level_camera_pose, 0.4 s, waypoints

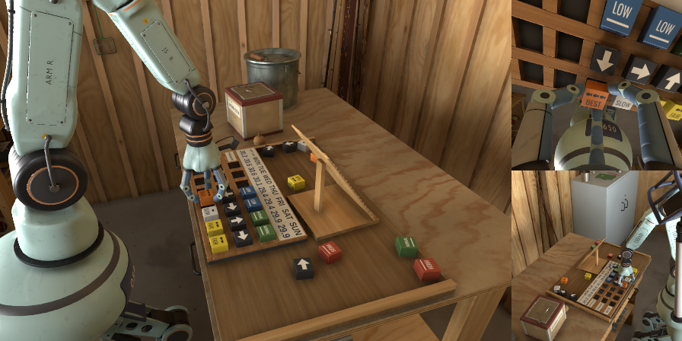R -146 519 726, 0 100 0, 3 0 -100, 40, tips 0 -27 146, 24 14 147, -24 14 147. Base. Camera 586, -2 53 85, 100 4 0
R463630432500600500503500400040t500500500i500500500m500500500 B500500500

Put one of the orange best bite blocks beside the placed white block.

R463633431500600500503500400025t500504499i495497498m505497499
